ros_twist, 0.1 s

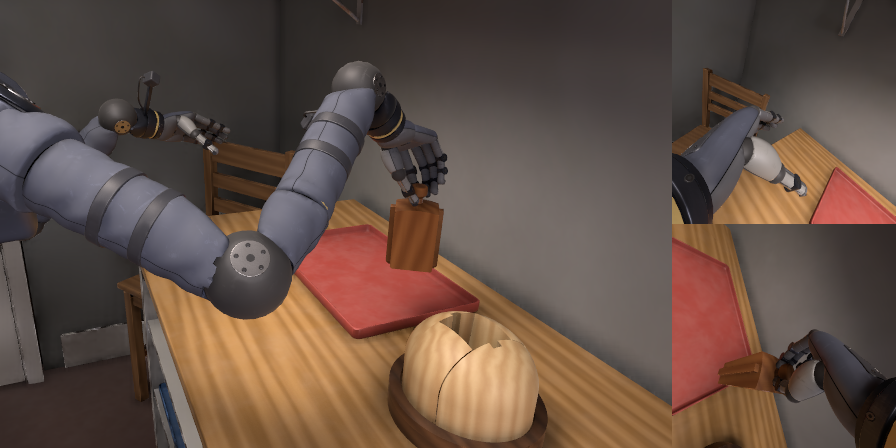R 635 -344 231, 27 -28 -92, 88 46 12, 15, tips 15 31 124, 21 58 125, 4 63 125, -13 55 122, -28 58 109. L 557 200 219, 73 -49 -48, -62 -77 -15, 96, tips 15 12 123, 21 -106 124, 4 -106 125, -13 -107 122, -28 -104 102. Base. Camera -3 -946 502, 58 73 -35, 79 -61 4

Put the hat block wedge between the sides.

right_twist: {linear: {x: -0.078, y: -0.160, z: 0.111}, angular: {x: 0.00, y: -0.01, z: -0.68}}
right_gripper: {position: 0.000}
right_thumb: {thumb_x: 0.000, thumb_y: 0.000, thumb_z: 0.000}
right_index: {index_x: 0.000, index_y: 0.000, index_z: 0.000}
right_middle: {middle_x: 0.000, middle_y: 0.000, middle_z: 0.000}
right_ring: {ring_x: 0.000, ring_y: 0.000, ring_z: 0.000}
right_little: {little_x: 0.000, little_y: 0.000, little_z: 0.000}
left_twist: {linear: {x: 0.000, y: 0.000, z: 0.000}, angular: {x: 0.00, y: 0.00, z: 0.00}}
left_gripper: {position: 0.096}
left_thumb: {thumb_x: 0.000, thumb_y: 0.000, thumb_z: 0.000}
left_index: {index_x: 0.000, index_y: 0.000, index_z: 0.000}
left_middle: {middle_x: 0.000, middle_y: 0.000, middle_z: 0.000}
left_ring: {ring_x: 0.000, ring_y: 0.000, ring_z: 0.000}
left_little: {little_x: 0.000, little_y: 0.000, little_z: 0.000}
cmd_vel: {linear: {x: 0.000, y: 0.000}, angular: {z: 0.00}}
